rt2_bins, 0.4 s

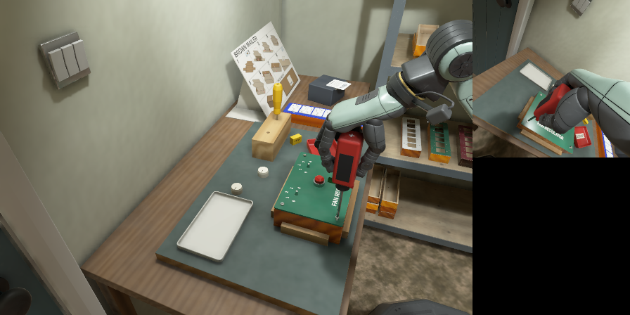R 142 403 242, 0 1 -100, 50 87 0, 34, tips 24 27 149, 30 81 150, 9 80 149, -14 52 67. Base. Camera -342 648 649, 80 -5 -60, -10 -99 -6

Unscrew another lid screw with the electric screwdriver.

0 128 128 128 128 128 128 213 128 128 128 128 128 128 128 128 128 128 128 128 128 128 128
